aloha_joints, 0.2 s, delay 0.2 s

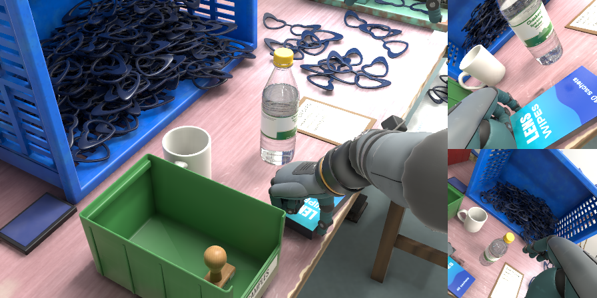R joints 127 20 -80 95 -89 100 -105, 413 -6 1080, 0 0 -100, 100 0 0, 96, tips 15 -12 123, 21 106 124, 4 106 125, -13 107 122, -28 104 102. L joints -58 137 37 121 48 -42 91, 453 150 779, 0 -1 -100, -99 14 0, 44, tips 15 -6 124, 15 -87 125, 7 -44 67, -10 -41 60, -21 -41 54. Torso joints 589. Camera 240 696 1400, 42 -64 -64, -85 -53 -1
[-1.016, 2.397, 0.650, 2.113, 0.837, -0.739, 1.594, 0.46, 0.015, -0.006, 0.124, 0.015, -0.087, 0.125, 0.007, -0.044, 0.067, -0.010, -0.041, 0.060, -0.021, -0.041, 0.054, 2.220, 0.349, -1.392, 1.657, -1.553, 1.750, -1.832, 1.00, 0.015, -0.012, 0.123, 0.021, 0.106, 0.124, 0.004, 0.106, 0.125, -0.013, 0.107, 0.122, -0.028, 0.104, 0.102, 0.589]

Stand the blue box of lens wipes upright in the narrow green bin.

[-0.941, 2.403, 0.640, 2.115, 0.934, -0.727, 1.536, 0.31, 0.015, -0.011, 0.125, 0.015, -0.081, 0.125, 0.007, -0.043, 0.067, -0.010, -0.041, 0.059, -0.021, -0.041, 0.053, 2.220, 0.349, -1.391, 1.659, -1.553, 1.751, -1.831, 1.00, 0.015, -0.012, 0.123, 0.021, 0.106, 0.124, 0.004, 0.106, 0.125, -0.013, 0.107, 0.122, -0.028, 0.104, 0.102, 0.589]
